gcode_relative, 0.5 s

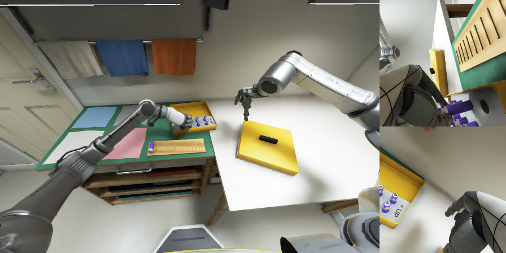R 612 -285 177, 0 0 -100, 100 0 0, 74, tips 9 -10 133, 17 112 134, 7 47 80, -11 44 71. L 649 -37 89, 59 -61 -54, 71 70 -1, 5, tips 16 -36 135, 17 -66 136, 7 -48 70, -11 -46 62. Base. Head -4 45. Camera 137 -7 563, 70 -4 -71, -6 -100 0

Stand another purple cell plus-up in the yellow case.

T1 G91 G1 X0.0 Y0.0 Z0.0 A0.0 B0.0 C0.0 S73.5
T2 G91 G1 X0.2 Y-0.4 Z-4.0 A0.0 B0.0 C0.0 S0.0
T2 M100 (thumb) 0.0 0.1 -1.1
T2 M100 (index) 0.3 1.0 -1.5
